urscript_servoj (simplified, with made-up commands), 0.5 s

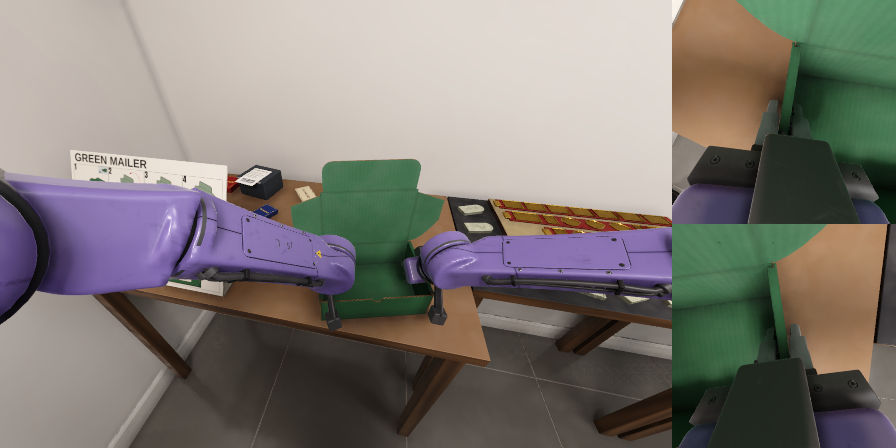R joints 146 47 35 129 -87 -65 93, 502 -215 38, 56 -8 -82, 3 -99 11, 18. L joints 153 -8 40 110 -55 -46 101, 499 14 38, 55 10 -83, 2 -99 -11, 17. Torso joints 568. Base. Camera 130 -4 496, 78 -4 -63, -5 -100 0
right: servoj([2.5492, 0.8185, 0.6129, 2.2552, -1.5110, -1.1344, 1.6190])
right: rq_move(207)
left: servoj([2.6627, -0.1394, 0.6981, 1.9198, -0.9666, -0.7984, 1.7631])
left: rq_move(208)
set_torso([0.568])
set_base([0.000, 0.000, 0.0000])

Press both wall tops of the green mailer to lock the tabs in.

right: servoj([2.4916, 0.7954, 0.6000, 2.2306, -1.5686, -1.1070, 1.6360])
right: rq_move(215)
left: servoj([2.6044, -0.1554, 0.6910, 1.9047, -1.0165, -0.8089, 1.8169])
left: rq_move(215)
set_torso([0.566])
set_base([0.000, 0.000, 0.0005])
